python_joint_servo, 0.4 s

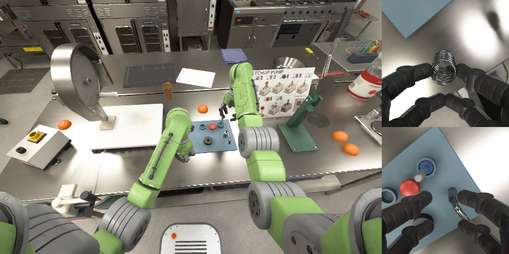R joints 1 34 43 27 132 132 -110, 648 -210 160, -2 0 -100, -49 -87 1, 26, tips 18 -21 147, 18 21 147, -18 22 147, -18 -21 147. L joints -26 -30 86 57 59 -146 141, 420 35 145, 2 0 -100, -56 -83 -1, 21, tips 19 16 146, 18 -21 146, -18 -5 145, -18 6 145. Torso joints 825. Base. Head 0 53. Camera 109 -1 774, 60 -1 -80, -1 -100 0
right.servo_j([0.022, 0.589, 0.744, 0.473, 2.297, 2.302, -1.919])
right.gripper.move(0.026)
right.move_thumb(0.018, -0.021, 0.147)
right.move_index(0.018, 0.021, 0.147)
right.move_middle(-0.018, 0.022, 0.147)
right.move_ring(-0.018, -0.021, 0.147)
left.servo_j([-0.452, -0.529, 1.503, 0.999, 1.022, -2.554, 2.459])
left.gripper.move(0.021)
left.move_thumb(0.019, 0.016, 0.146)
left.move_index(0.018, -0.021, 0.146)
left.move_middle(-0.018, -0.005, 0.145)
left.move_ring(-0.018, 0.006, 0.145)
torso.move(0.825)
base.move(0.000, 0.000, 0.000)
head.move(-0.009, 0.921)

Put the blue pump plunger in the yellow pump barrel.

right.servo_j([0.028, 0.731, 0.603, 0.440, 2.357, 2.212, -1.865])
right.move_middle(-0.018, 0.021, 0.147)
left.servo_j([-0.459, -0.619, 1.581, 1.016, 1.066, -2.604, 2.509])
left.gripper.move(0.007)
left.move_thumb(0.019, 0.005, 0.142)
left.move_index(0.018, -0.004, 0.140)
left.move_middle(-0.018, 0.008, 0.139)
left.move_ring(-0.018, -0.008, 0.138)
torso.move(0.821)
